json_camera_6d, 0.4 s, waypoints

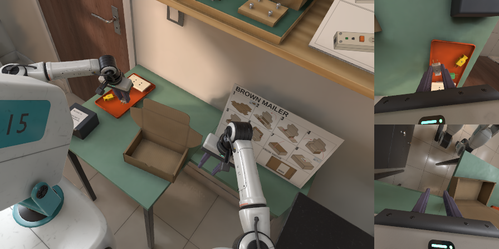R 74 157 927, -28 52 81, -87 -49 1, 44. L -291 -121 1189, 1 38 93, -94 -32 14, 27. Base. Camera 955, 9 -61 -79
{"right": {"position": [0.074, 0.157, 0.927], "rotation": [-0.398, 0.703, -0.590, -0.874, -0.486, 0.011], "gripper": 0.044}, "left": {"position": [-0.291, -0.121, 1.189], "rotation": [-0.350, 0.869, -0.351, -0.937, -0.321, 0.138], "gripper": 0.027}, "base": [0.000, 0.000, 0.000]}

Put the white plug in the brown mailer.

{"right": {"position": [0.074, 0.157, 0.927], "rotation": [-0.399, 0.703, -0.589, -0.874, -0.486, 0.012], "gripper": 0.044}, "left": {"position": [-0.313, -0.035, 1.075], "rotation": [-0.141, 0.913, -0.382, -0.988, -0.152, 0.000], "gripper": 0.000}, "base": [0.000, 0.000, 0.000]}
